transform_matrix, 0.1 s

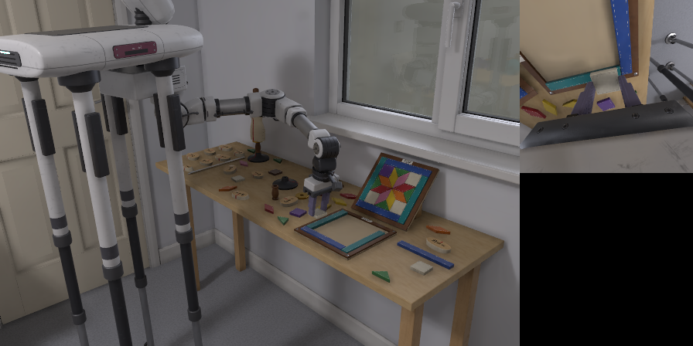R 401 -501 72, 2 15 -99, -98 20 1, 44. Base. Camera -737 -1277 741, 69 62 -36, 66 -75 -4
matrix: -0.199 -0.980 0.025 0.401 -0.968 0.200 0.149 -0.501 -0.151 0.006 -0.988 0.072; gripper: 0.044
base: 0.000 0.000 0.000

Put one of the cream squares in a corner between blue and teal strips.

matrix: -0.191 -0.981 0.022 0.388 -0.971 0.192 0.142 -0.522 -0.144 0.005 -0.990 0.049; gripper: 0.041
